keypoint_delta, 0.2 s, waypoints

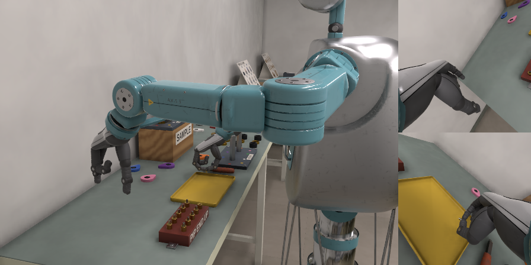R 25 484 1331, 0 97 -22, -100 0 1, 0, tips 18 36 106, 19 53 108, 6 44 68. L -182 310 791, 0 100 0, 79 0 -61, 51, tips 15 -1 125, 15 -92 125, 6 -44 74. Base. Camera 517, 0 25 97, 100 0 0

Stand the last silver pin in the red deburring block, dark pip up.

R497477431496505569499505553t500501500i501498499m500501499 L500500500496500503503500497t500500500m500500500 B499500500
